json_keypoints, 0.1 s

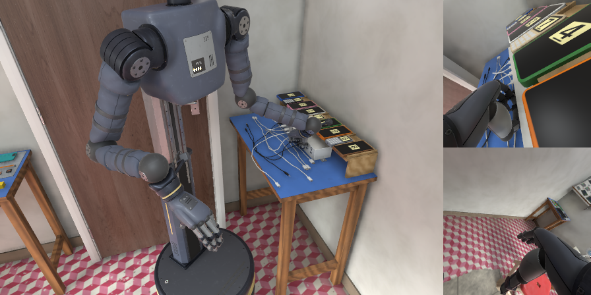R 339 -302 209, 0 0 -100, 99 17 0, 96, tips 15 -12 123, 21 106 124, 4 106 125, -13 107 122, -28 104 102. L 242 506 17, -3 11 -99, 87 -49 -8, 1, tips 15 -36 105, 18 -59 107, 7 -45 63, -10 -42 56, -22 -42 51. Base. Camera 752 -673 830, -55 64 -54, 78 62 -5
{"right": {"points": [339.7, -302.1, 328.8, 282.4, -312.1, 208.9, 396.6, -292.2, 208.7], "thumb": [15.0, -12.1, 123.0], "index": [21.1, 105.7, 124.2], "middle": [3.9, 106.4, 125.3], "ring": [-12.6, 106.8, 121.6], "little": [-28.2, 104.4, 102.2]}, "left": {"points": [246.1, 493.3, 136.4, 251.5, 501.0, 16.3, 233.2, 511.4, 18.0], "thumb": [15.0, -35.7, 104.8], "index": [18.3, -58.6, 107.5], "middle": [6.6, -45.1, 63.0], "ring": [-10.0, -42.5, 56.0], "little": [-21.7, -41.7, 50.8]}, "base": [0.0, 0.0, 0.000]}

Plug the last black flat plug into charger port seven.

{"right": {"points": [340.8, -300.0, 329.1, 283.3, -310.3, 209.2, 397.6, -290.4, 208.9], "thumb": [14.9, -12.0, 123.1], "index": [21.1, 105.6, 124.3], "middle": [3.9, 106.3, 125.3], "ring": [-12.6, 106.7, 121.6], "little": [-28.2, 104.3, 102.2]}, "left": {"points": [248.7, 498.0, 136.7, 254.0, 506.5, 16.7, 236.6, 516.3, 18.3], "thumb": [20.7, -50.2, 96.8], "index": [21.3, -44.6, 99.5], "middle": [6.7, -44.4, 63.7], "ring": [-10.5, -42.0, 56.5], "little": [-21.1, -40.9, 51.5]}}
